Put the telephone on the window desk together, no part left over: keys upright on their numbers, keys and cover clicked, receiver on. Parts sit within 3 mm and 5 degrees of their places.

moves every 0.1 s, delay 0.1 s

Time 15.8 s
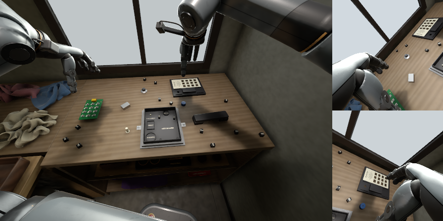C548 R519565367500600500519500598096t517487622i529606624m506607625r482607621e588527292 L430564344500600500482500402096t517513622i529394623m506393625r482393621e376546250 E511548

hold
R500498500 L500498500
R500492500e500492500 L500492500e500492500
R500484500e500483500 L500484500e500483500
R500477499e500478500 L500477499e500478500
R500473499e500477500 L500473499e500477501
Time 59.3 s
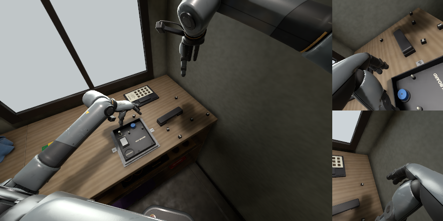C548 R519565367500600500519500598096t517487622i529606623m506607625r482607621e588527292 L452637358501600500433501426096t517513622i529394623m506393624r487460566e399602260 E511548

L474499492500502500500t500482502i499511501m500512500e491495486
L458499487500503500500t500483501i499511500m500513500e486491478
L448499484500504500500t500487500i499512500m500513500e484487475
L442499483500504500500t500487500i499512500m500512500
L442499483499504501500t499490500i499513500m500512500
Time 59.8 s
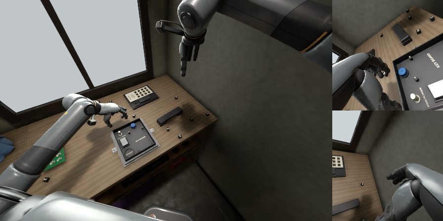C548 R519565367500600500519500598096t517487622i529606623m506607625r482607621e588527292 L429637351501600501429501430061t517490623i527412625m506412624r487460566e392597249 E511548

L442499483499503501500t500492500i499512500m500512500
L443499484499503500500t500496500i499510500m500511500
L442500484499504500500i500505500m500505500
L442499483500504501500t500498500i500503500m500503500
L442499483500504501500t499500500i500501500
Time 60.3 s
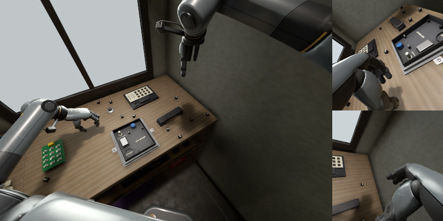C548 R519565367500600500519500598096t517487622i529606623m506607625r482607621e588527292 L398636341500600501424501435040t517482624i526425625m506425624r487460566e387591240 E511548

L442499483499504500500t500496500i500503500m500503500r500500499
L442499483499504500500t499500500i500501500m500500501r500500501
L442500483499503501500t500496500i500502500m500502500r500500499
L442500484499503501500t500499500i500499500m500499500r500500501
L443500484499504501500t501500500
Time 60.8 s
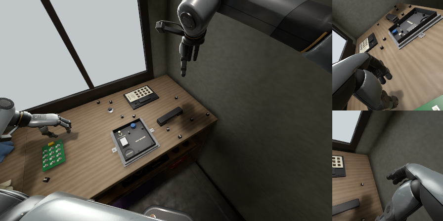C548 R519565367500600500519500598096t517487622i529606623m506607625r482607621e588527292 L366636331501600500420500440035t517479624i526427625m506427625r487460566e384586242 E511548

L453505486500503501500t500501500i500499500
L470515491500502501500
L485517496
L495510499
L500502500
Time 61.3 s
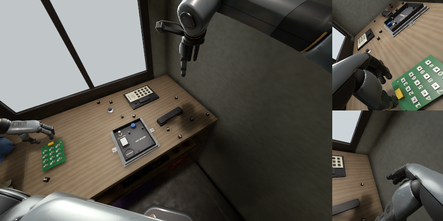C548 R519565367500600500519500598096t517487622i529606623m506607625r482607621e588527292 L351641326500600500418500443037t517480624i526426625m506426625r487460567e383584248 E511548

hold
hold
hold
L500512500
L500523500
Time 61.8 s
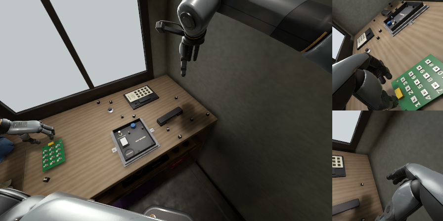C548 R519565367500600500519500598096t517487622i529606623m506607625r482607621e588527292 L351642327499600500418500443037t517480624i526426625m506426625r487460567e383584248 E511548

L500526500
L500523500
L501514499
hold
hold
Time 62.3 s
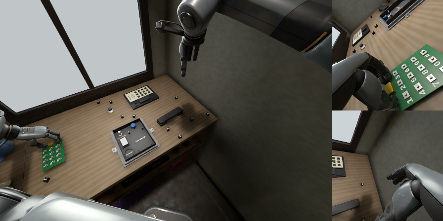C548 R519565367500600500519500598096t517487622i529606623m506607625r482607621e588527292 L351652326500600500418499443037t516480624i526426625m506426625r487460567e385588251 E511548

L500501500t500495500i500505500m500505500
hold
Lm500505500
Lt500495500i500505500m500505500
Lt501495500i500505500m500505500
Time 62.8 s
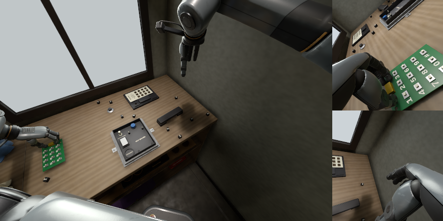C548 R519565367500600500519500598096t517487622i529606623m506607625r482607621e588527292 L351652326499600500418499443028t516476624i525432625m506432625r487460567e385588251 E511548

Lt501495500i500505500m500505500
Lt500495500i500505500m500500499
Lt500495500i500499500m500499500
Lt500497499i500502499m500502499
Lt501491497i500505498m500506498r500500498
Lt502485495i499510497m500509497r500500497
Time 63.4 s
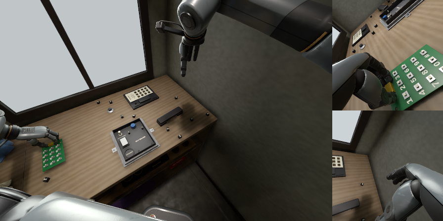C548 R519565367500600500519500598096t517487622i529606623m506607625r482607621e588527292 L351652327499600500418499443021t516472624i525435625m506434625r487460567e385588251 E511548

Lt502483495i499510497m500509497
L500500500r500500497
L500498500i499509498r500500497
L500490500r500500497
L500475500r500500497
L501463500
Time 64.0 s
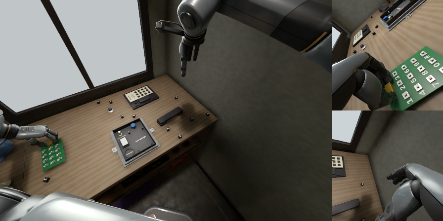C548 R519565367500600500519500598096t517487622i529606623m506607625r482607621e588527292 L352647326499600500418499443019t517471623i525436625m506436624r487460561e385586249 E511548

L503457500r500499497
L514463502499500499500
L532478507e498497486
L546491510r500499499
L552498511499500499500
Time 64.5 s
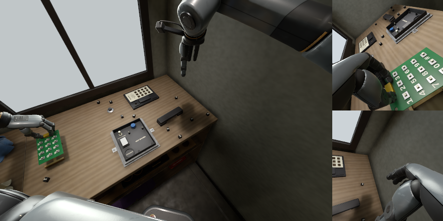C548 R519565367500600500519500598096t517487622i529606623m506607625r482607621e588527292 L361632329500600499418499443019t517471623i525436625m506436624r487459558e383583243 E511548

L553501511
L553503510r500499499
L553503510499501499500
L553502511
L553502512
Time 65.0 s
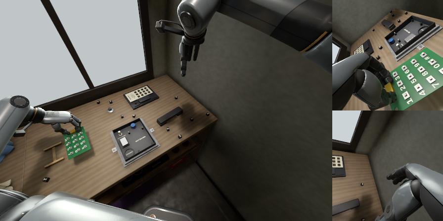C548 R519564367500600500519500598096t517487622i529606623m506607625r482607621e588527292 L392633336500600497417499444019t517471623i525436625m506436624r486457556e386588240 E511548

L554503511500500499500
L554502511
L553502511500500499500
L553502510
L553502510499500499500
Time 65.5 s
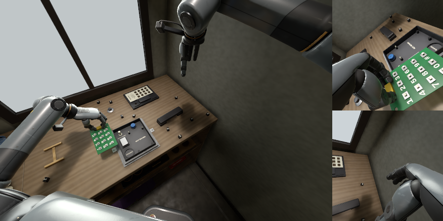C548 R519564367500600500519500598096t517487622i529606623m506607625r482607621e588527292 L419635342501600497417499444019t517471623i525436625m506436624r486457556e388592244 E511548

L553502511
L552502511500501499500
L552503511
L551504510500500499500
L542508508
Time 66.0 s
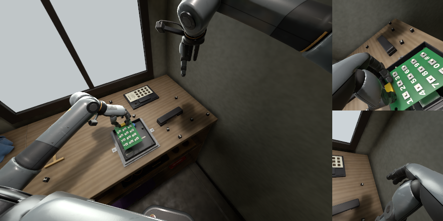C548 R519565367500600500519500598096t517487622i529606623m506607625r482607621e588527292 L447637348502600495417499444019t517471623i525436625m506436624r486457556e392596255 E511548

L526516505500500499500
L512516502
L503508500
hold
L500500499
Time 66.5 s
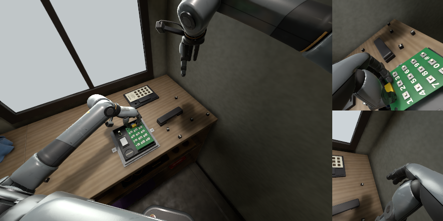C548 R519564367500600500519500598096t517487622i529606623m506607625r482607621e588527292 L457643350502600495417499444019t517471623i525436625m506436624r486457556e397600261 E511548

hold
L500502500500501499500
L500507500499502497500
L500510500499501496500
L500510500
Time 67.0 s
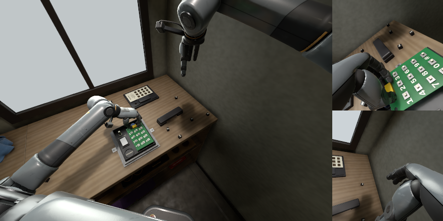C548 R519565367500600500519500598096t517487622i529606623m506607625r482607621e588527292 L457645350506600494416502446019t517471623i525436625m506436624r486457556e398601261 E511548

L499507500
L500502500500501500500
hold
hold
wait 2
L500500500499500501500
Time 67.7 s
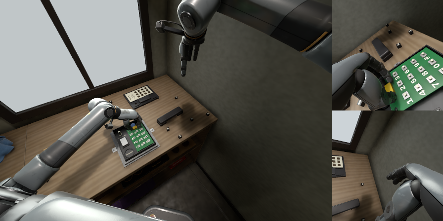C548 R519565367500600500519500598096t517487622i529606623m506607625r482607621e588527292 L457647350506600494416502446019t517471623i525436625m506436624r486457556e398602261 E511548

L500502500
L500503500
L500504500
L500505500
L500505500
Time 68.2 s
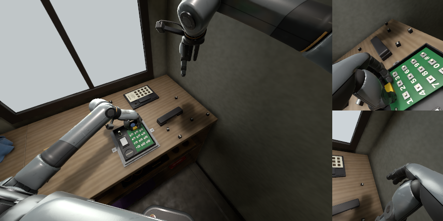C548 R519565367500600500519500598096t517487622i529606623m506607625r482607621e588527292 L457649350506600493416501446019t517471623i525436625m506436624r486457556e398602261 E511548

L500505500
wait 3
Lt501488497i499507498m500505499
Lt500496499i500502499m500502499
Lt500501500i500499500m500499500
Lt500501500i500499500
Lt500502500i500498500m500498500
Lt500502500i500498500m500497500
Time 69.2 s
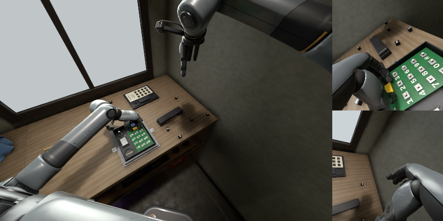C548 R519565367500600500519500598096t517487622i529606623m506607625r482607621e588527292 L457650350505600494416501446022t517473623i525434625m506435624r486457556e399602261 E511548

Lt500506500i501493500m500494500r500501502
Lt500507500i501494500m500493500r500501505
Li500496500m500494501r500502506
Lt500505501m500495501r500502506
L500500499t500504501r500501505
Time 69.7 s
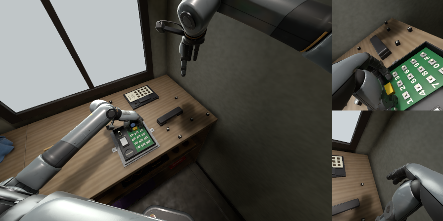C548 R519564367500600500519500598096t517487622i529606623m506607625r482607621e588527292 L457650350506600493416501446035t517479623i526428625m506428624r487460563e399602261 E511548

L500493499r500500504
L500486500
L500479500t500497500m500502500
L500477500m500503500
L500478500
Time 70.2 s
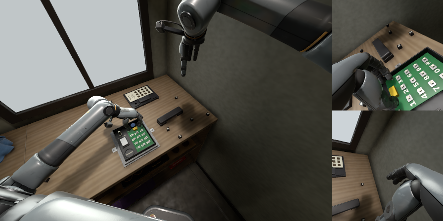C548 R519565367500600500519500598096t517487622i529606623m506607625r482607621e588527292 L457643350506600493416501446037t517481624i526428625m506426625r487460566e397601261 E511548

L501482500t500498500
L501489500
hold
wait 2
Lt500501500i500499500m500501499
Lt500508501i501490502m500509495
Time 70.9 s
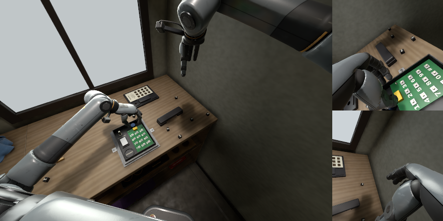C548 R519565367500600500519500598096t517487622i529606623m506607625r482607621e588527292 L457637350506600493416501446034t517478624i526428625m506428625r487460567e396599263 E511548

Lt500520501i502478502m500524477
Lt500529499i503473499m500524463
Lt500526497i502478497m500515463
Lm500505477
Lt500507498m500503490
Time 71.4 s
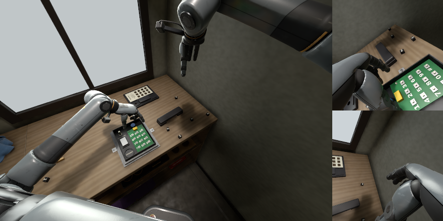C548 R519565367500600500519500598096t517487622i529606623m506607625r482607621e588527292 L457637350506600493416501446066t517508623i529398625m506455584r487460567e396599263 E511548

Lm500501494
Li500499500
L498500507501502501500t500495501i499509501
L494500520502506501500t500489501i499511501
L491500533502510501500t500490501i499510500
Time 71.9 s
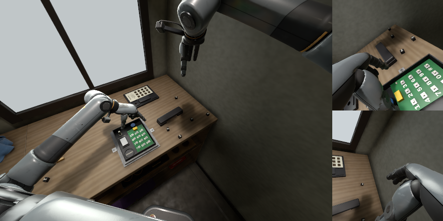C548 R519564367500600500519500598096t517487622i529606623m506607625r482607621e588527292 L457637352505600494414501448064t517509623i528401625m506456575r487460567e397598266 E511548

L489500543502512502500t500488501i499510500
L488501547503513502500t500487500i499512500
L488504545503514502500t500488500i499513500
L491508535503511502500t500489500i499512500
L495514520502506502500t500489500i499512500
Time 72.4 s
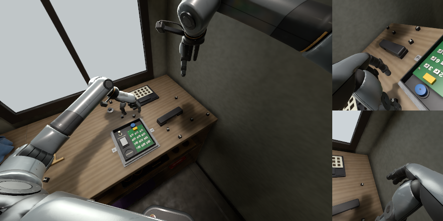C548 R519565367500600500519500598096t517487622i529606623m506607625r482607621e588527292 L451638373501600497405500468039t517492624i527417625m506456575r487460567e404594284 E511548

L497515508t500490500i499512500
L499508502501501500500t500492500i500505500
L499501500501500500500t500492500i500505500
L500500500t500501500
Lt500495499i499510498m500500498r500500499
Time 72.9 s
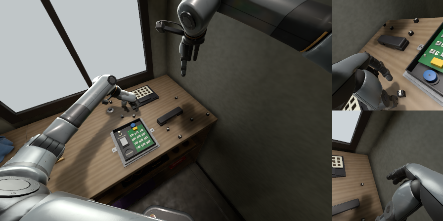C548 R519564367500600500519500598096t517487622i529606623m506607625r482607621e588527292 L449643379500600499404500473017t517477624i525432625m506456575r487460567e408593290 E511548

Lt500496500i500502500m500500499r500500501
L500504499t501495499i500503499r500500499
L500514499t500501500i500497501m500500501r500500501
L500523500t500499500
L500526501
